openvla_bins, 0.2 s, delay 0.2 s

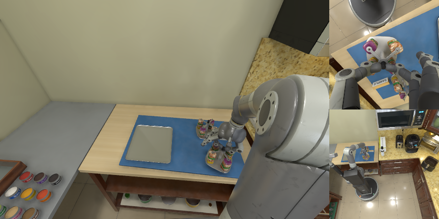R 301 200 711, -5 76 64, -84 -38 39, 6, tips 0 -18 158, 30 94 176, 0 12 160, -30 95 177. Base. Head -2 39. Camera 753, 0 -78 -63

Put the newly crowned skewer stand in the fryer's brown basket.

134 132 123 128 106 109 0 128 128 128 128 128 128 128 128 128 128 128 128 128 128 128 128 128
